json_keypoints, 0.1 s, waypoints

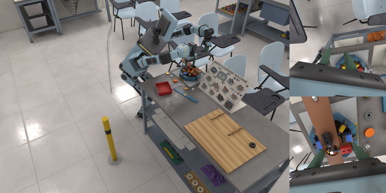R 541 -59 140, 0 0 -100, -56 -83 0, 85. L 637 181 187, 1 -1 -100, 54 -84 1, 40. Base. Camera 956 -1867 1395, -34 66 -67, 91 42 -4
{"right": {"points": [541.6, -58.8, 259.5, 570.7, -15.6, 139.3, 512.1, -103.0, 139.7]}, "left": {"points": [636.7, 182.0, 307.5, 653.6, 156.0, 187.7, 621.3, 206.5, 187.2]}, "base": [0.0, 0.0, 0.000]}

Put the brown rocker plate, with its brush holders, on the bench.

{"right": {"points": [544.0, -73.6, 295.6, 570.7, -34.6, 175.5, 518.0, -113.8, 175.8]}, "left": {"points": [634.3, 172.8, 307.5, 648.7, 150.0, 187.6, 620.1, 194.6, 187.4]}, "base": [0.1, 0.0, -0.001]}
